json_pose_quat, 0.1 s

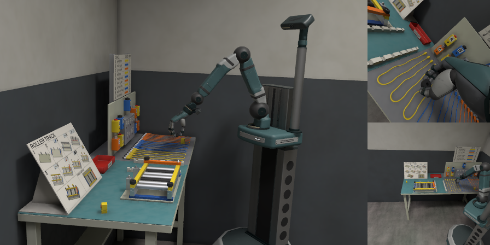R 505 -195 138, -2 -2 -100, 92 -40 -1, 19, tips 15 28 124, 24 61 126, 7 63 126. Base. Camera 1641 1639 628, -53 -83 -19, -84 53 4
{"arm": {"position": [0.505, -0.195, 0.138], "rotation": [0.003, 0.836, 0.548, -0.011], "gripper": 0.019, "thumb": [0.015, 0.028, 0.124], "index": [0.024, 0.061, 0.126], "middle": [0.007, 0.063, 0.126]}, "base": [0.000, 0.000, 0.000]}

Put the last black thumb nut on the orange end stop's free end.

{"arm": {"position": [0.536, -0.142, 0.139], "rotation": [0.004, 0.805, 0.594, -0.006], "gripper": 0.004, "thumb": [0.016, 0.038, 0.122], "index": [0.023, 0.056, 0.124], "middle": [0.006, 0.057, 0.123]}}
